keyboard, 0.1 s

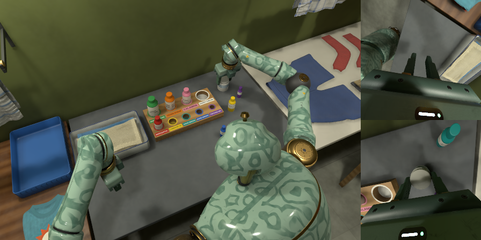R 172 911 923, -7 98 19, 91 -2 41, 52. L -235 776 347, 0 100 1, -59 -1 81, 25. Base. Camera 967, -3 80 60, 100 4 0

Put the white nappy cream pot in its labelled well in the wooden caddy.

R> x3
